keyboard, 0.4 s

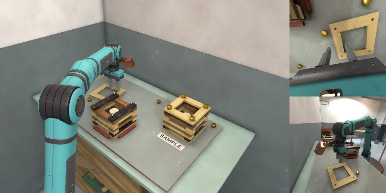R -160 701 1108, 0 100 -1, -86 1 52, 44. Base. Camera 789, 1 57 82, 100 -2 0

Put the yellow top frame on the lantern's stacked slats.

> f5 x1
